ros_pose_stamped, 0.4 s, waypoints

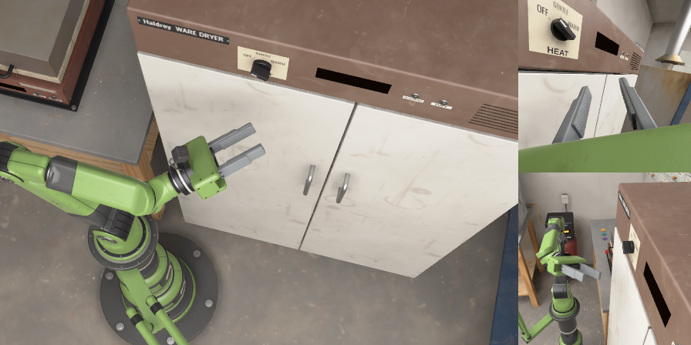R 304 -105 1457, 97 -9 24, -19 -88 43, 47. Camera 35 -485 2736, 18 24 -95, 85 -52 3
pose: {position: {x: 0.3038, y: -0.1055, z: 1.4569}, orientation: {x: 0.607, y: 0.112, z: 0.756, w: 0.215}}
gripper: {position: 0.0474}

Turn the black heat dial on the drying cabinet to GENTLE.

pose: {position: {x: 0.3109, y: -0.0921, z: 1.5201}, orientation: {x: 0.531, y: 0.305, z: 0.778, w: 0.142}}
gripper: {position: 0.0346}
